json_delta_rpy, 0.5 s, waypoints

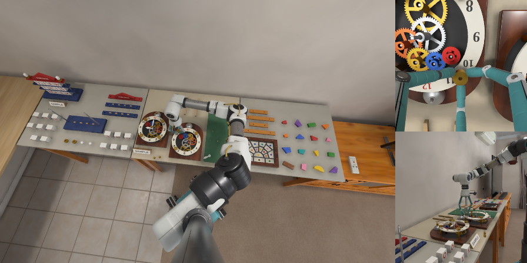R 485 -233 96, -1 0 -100, 97 25 -1, 20, tips 0 -17 199, 13 8 199, -15 8 199. Base. Head -39 67. Camera 22 -46 1228, 30 -24 -92, -62 -78 0

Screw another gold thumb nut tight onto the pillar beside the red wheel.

{"arm": {"position": {"x": 0.8, "y": -0.7, "z": -7.2}, "rotation": {"roll": -0.1, "pitch": -0.3, "yaw": -13.3}, "grip": 0.03, "thumb": {"thumb_x": 0.0, "thumb_y": 7.2, "thumb_z": -2.1}, "index": {"index_x": -10.1, "index_y": -5.4, "index_z": -3.3}, "middle": {"middle_x": 10.2, "middle_y": -6.3, "middle_z": -3.3}}, "base": {"forward": -0.1, "left": -0.3, "turn_left": 0.0}}
